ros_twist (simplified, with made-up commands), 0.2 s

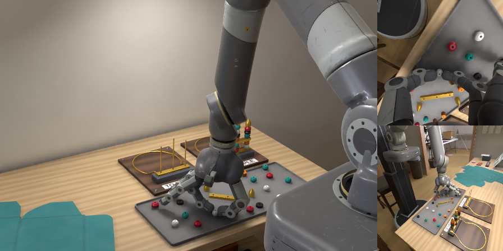R 519 -95 14, 4 2 -100, 89 46 5, 8, tips 0 -19 158, 30 122 159, 0 13 160, -30 122 159. Camera -307 724 782, 68 -60 -42, -65 -76 3

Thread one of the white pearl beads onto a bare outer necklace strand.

twist: {linear: {x: 0.000, y: 0.000, z: 0.010}, angular: {x: 0.00, y: 0.00, z: 0.00}}
gripper: {position: 0.005}
thumb: {thumb_x: 0.000, thumb_y: 0.013, thumb_z: -0.003}
index: {index_x: 0.000, index_y: -0.016, index_z: 0.014}
middle: {middle_x: 0.000, middle_y: -0.006, middle_z: -0.002}
ring: {ring_x: 0.000, ring_y: -0.016, ring_z: 0.014}
